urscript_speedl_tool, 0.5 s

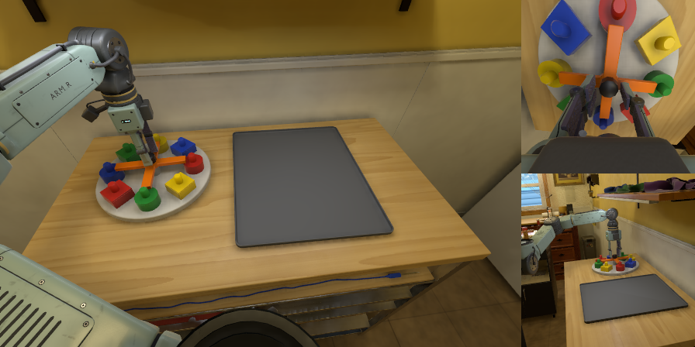R -290 389 456, 0 100 0, 29 0 -96, 41. Base. Head -7 45. Camera 1347, 0 71 70, 100 0 0

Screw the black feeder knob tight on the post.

speedl(in_tool([0.000, 0.000, 0.000, 0.00, 0.00, -2.18]), a=5)
rq_move(168)
set_base([0.000, 0.000, 0.000])
set_head([0.00, 0.00])
